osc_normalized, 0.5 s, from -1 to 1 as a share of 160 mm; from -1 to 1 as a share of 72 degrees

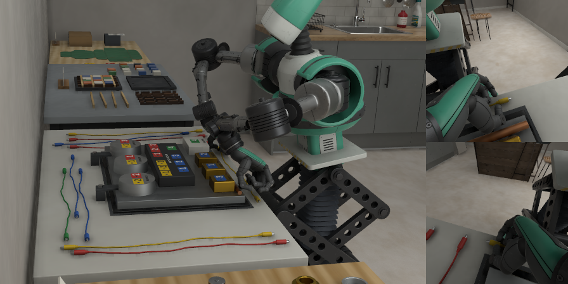R 242 -264 1, 11 -53 -84, -99 5 -16, 2, tips 17 34 105, 19 58 105, 7 44 71, -10 40 64, -21 39 57. L 255 195 19, 12 53 -84, 99 1 15, 9, tips 17 -30 106, 18 -64 108, 6 -43 75, -10 -40 67, -21 -39 60. Base. Camera 810 1820 680, -24 -93 -29, -97 24 4

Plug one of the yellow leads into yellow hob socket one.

[0.004, 0.000, -0.013, -0.002, -0.001, 0.015, 0.83, 0.000, -0.043, 0.023, -0.008, 0.060, 0.028, -0.004, -0.001, 0.023, 0.000, 0.003, 0.015, -0.001, 0.001, 0.018, 0.000, 0.000, 0.000, 0.000, 0.000, 0.000, 0.81, 0.000, 0.000, 0.000, 0.000, 0.000, 0.000, 0.000, 0.000, 0.000, 0.000, 0.000, 0.000, 0.000, 0.000, 0.000, 0.000, 0.000, 0.000]
